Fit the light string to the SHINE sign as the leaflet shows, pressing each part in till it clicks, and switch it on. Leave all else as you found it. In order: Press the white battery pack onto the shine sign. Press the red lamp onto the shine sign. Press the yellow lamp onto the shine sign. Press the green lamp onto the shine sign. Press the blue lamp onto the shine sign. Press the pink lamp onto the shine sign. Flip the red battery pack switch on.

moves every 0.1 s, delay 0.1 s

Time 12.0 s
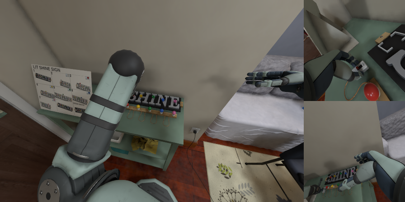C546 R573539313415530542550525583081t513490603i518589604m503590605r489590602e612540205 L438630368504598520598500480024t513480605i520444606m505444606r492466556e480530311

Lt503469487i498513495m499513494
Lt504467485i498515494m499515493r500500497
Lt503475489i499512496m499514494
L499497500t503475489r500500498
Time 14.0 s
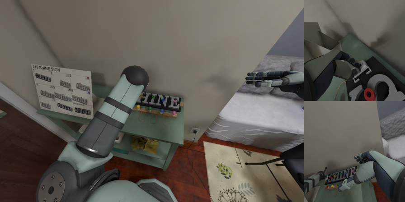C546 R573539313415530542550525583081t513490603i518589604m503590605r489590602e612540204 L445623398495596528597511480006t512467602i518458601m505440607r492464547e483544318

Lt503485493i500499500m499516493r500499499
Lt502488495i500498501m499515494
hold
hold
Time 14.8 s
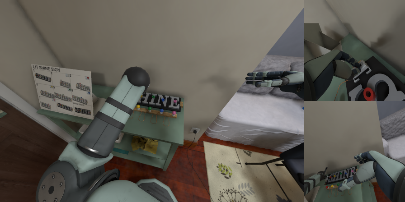C546 R573539313415530542550525583081t513490603i518589604m503590605r489590602e612540204 L446624398492596527597513480007t512468602i518456602m505441607r492463546e484545318

L501498499497496506500
L501498499497497506500
L500498499497498505500
hold
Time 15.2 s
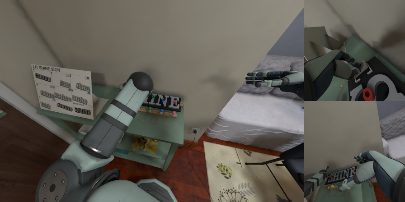C546 R573539313415530542550525583081t513490603i518589604m503590605r489590602e612540204 L446623397483596522596521484007t512468602i518456602m504441607r492463546e487550318

L499500499500499501500
L499501499
hold
L499501499
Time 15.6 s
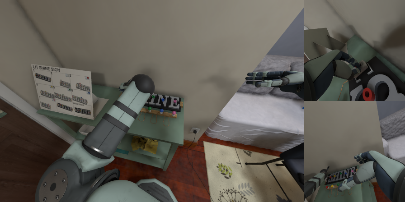C546 R573539313415530542550525583081t513490603i518589604m503590605r489590602e612540204 L446623397480596521596523485007t512468602i518456602m504441607r492463546e488552318

hold
hold
hold
L500500500
L500501500499501501500
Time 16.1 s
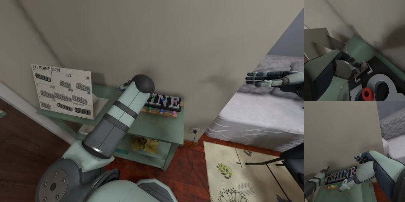C546 R573539313415530542550525583081t513490603i518589604m503590605r489590602e612540204 L446623398480596521596523485007t512468602i518456602m504441607r492463546e488552318

L500501500499502501500
L500502500499503501500
L500502500
L499503499
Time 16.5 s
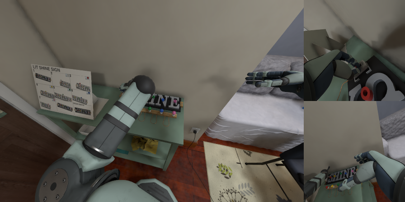C546 R573539313415530542550525583081t513490603i518589604m503590605r489590602e612540204 L446624398479596520595525481007t512468602i518456602m504441607r492463546e488553318

L499502498
L498502495
L498501496499500500500
L499502498495500501500
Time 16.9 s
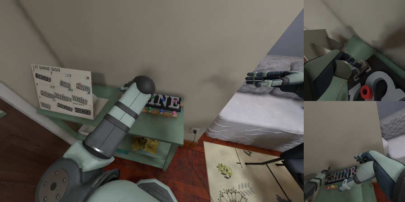C546 R573539313415530542550525583081t513490603i518589604m503590605r489590602e612540204 L446625397479596520595525481007t513468602i518456602m505440607r492463546e488553318

L500503500494500501500t503484493i500501499m500517493r500500501
L502503499t503481491i500502499m500518492
L502502499498500496500t503479489i500504498m500520491
L499502500498500490500
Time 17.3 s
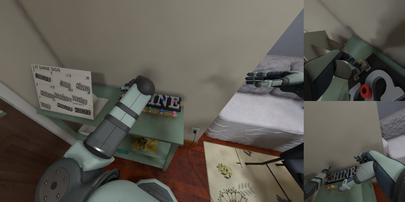C546 R573539313415530542550525583081t513490603i518589604m503590605r489590602e612540204 L447625397478596515595525480006t513467602i518457602m505440607r492463547e488555319

L497503501498500488500
L497504500
L498507500
L498509499499500499500
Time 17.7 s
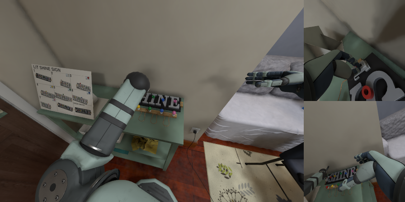C546 R573539313415530542550525583081t513490603i518589604m503590605r489590602e612540205 L446625398489598513597514480006t513467602i519457601m506440606r492463547e484551321

L499511499
L498513499
L498515499
L498518499
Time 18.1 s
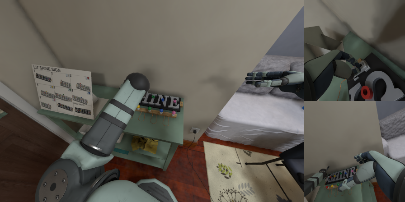C546 R573539313414530542550525583081t513490603i518589604m503590605r489590602e612540206 L446626399488598514597515480006t512467602i519458601m506440606r492463547e483552322

L498520499
L498502502500500500500
hold
hold
